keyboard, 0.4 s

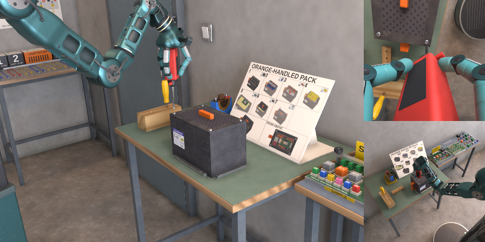R -53 319 1330, -1 100 2, -98 0 -22, 42, tips 0 -26 151, 25 14 151, -28 16 151. Base. Camera 630, -2 35 94, 100 7 0

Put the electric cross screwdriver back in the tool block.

> a1 r5 x15
